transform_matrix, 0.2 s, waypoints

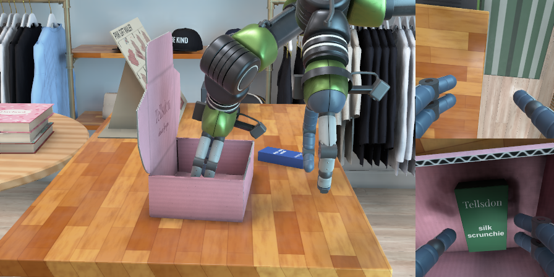R 427 49 49, 24 -3 -97, 9 100 -1, 65, tips 0 -41 146, 12 41 147, -12 41 147. L 253 296 147, 0 0 -100, 0 100 0, 64, tips 0 41 145, 12 -40 147, -12 -40 146. Base. Camera 370 1125 422, 4 -96 -27, -100 -5 0
right matrix: -0.968 0.089 0.236 0.427 0.085 0.996 -0.027 0.049 -0.237 -0.006 -0.971 0.049; gripper: 0.065; thumb: 0.000 -0.041 0.146; index: 0.012 0.041 0.147; middle: -0.012 0.041 0.147
left matrix: -1.000 0.002 0.003 0.253 0.002 1.000 -0.001 0.296 -0.003 -0.001 -1.000 0.147; gripper: 0.064; thumb: 0.000 0.041 0.145; index: 0.012 -0.040 0.147; middle: -0.012 -0.040 0.146
base: 0.000 0.000 0.000

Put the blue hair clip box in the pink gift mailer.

right matrix: -0.968 0.089 0.235 0.427 0.085 0.996 -0.028 0.049 -0.237 -0.007 -0.972 0.105; gripper: 0.068; thumb: 0.000 -0.043 0.146
left matrix: -1.000 0.002 0.005 0.252 0.002 1.000 0.000 0.296 -0.005 0.000 -1.000 0.147
